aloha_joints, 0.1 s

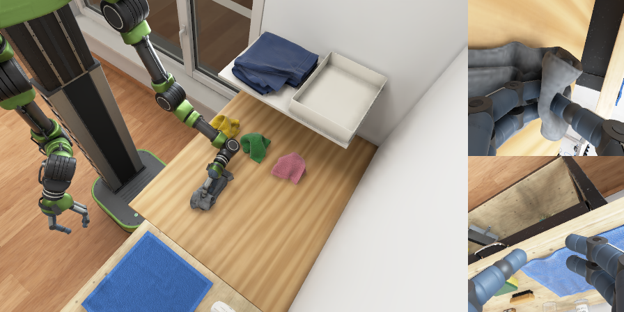R joints 13 -13 144 -43 -107 -95, 376 -362 231, 40 -11 -91, 33 94 4, 37, tips 0 -27 146, 12 27 146, -12 27 146. L joints 8 15 54 98 -88 69, 569 65 44, 18 -82 -55, 12 -54 83, 1, tips 0 10 143, 12 -10 145, -12 -8 144. Torso joints 672. Base. Camera 953 -297 1241, -30 43 -85, 77 64 5
[0.145, 0.269, 0.946, 1.704, -1.544, 1.206, 0.01, 0.000, 0.010, 0.143, 0.012, -0.010, 0.145, -0.012, -0.008, 0.144, 0.219, -0.235, 2.522, -0.747, -1.864, -1.664, 0.29, 0.000, -0.027, 0.146, 0.012, 0.027, 0.146, -0.012, 0.027, 0.146, 0.672, 0.000, 0.000, 0.000]

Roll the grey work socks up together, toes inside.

[0.138, 0.220, 1.122, 1.539, -1.483, 1.341, 0.06, 0.000, 0.020, 0.145, 0.012, -0.020, 0.146, -0.012, -0.020, 0.146, 0.220, -0.236, 2.522, -0.746, -1.863, -1.664, 0.29, 0.000, -0.028, 0.145, 0.012, 0.027, 0.146, -0.012, 0.027, 0.146, 0.672, 0.000, 0.000, 0.000]
